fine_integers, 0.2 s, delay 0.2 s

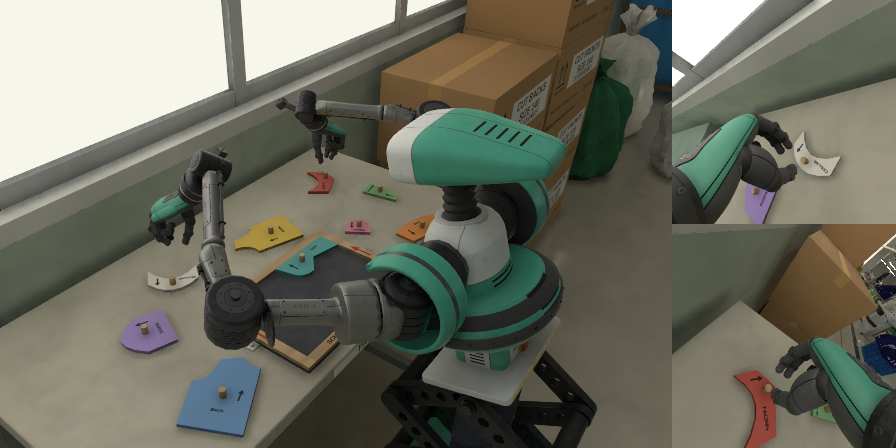R 662 -307 78, 1 0 -100, 0 -100 0, 22, tips 15 28 125, 24 65 125, 6 66 125, -10 40 66, -21 39 60. L 624 274 129, 0 -2 -100, -89 -46 1, 22, tips 15 -28 124, 24 -65 125, 7 -65 125, -10 -40 66, -21 -39 60. Base. Camera -286 948 891, 49 -68 -55, -81 -59 1
66224,-30728,7779,31388,-38,147,2231,1529,2806,12458,2357,6504,12545,596,6570,12519,-983,4016,6605,-2146,3904,5963,62372,27403,12864,26756,-16216,146,2191,1533,-2824,12408,2383,-6505,12507,656,-6526,12502,-1012,-4044,6615,-2104,-3875,5987,0,0,0

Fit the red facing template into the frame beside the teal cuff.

66232,-30706,7792,31388,-12,135,2211,1541,2789,12461,2356,6519,12549,596,6545,12582,-984,4016,6613,-2127,3905,5970,63844,29144,12845,27807,-14562,-29,2185,1547,-2792,12412,2381,-6510,12506,654,-6481,12496,-1016,-4050,6608,-2073,-3864,5993,-11,0,0
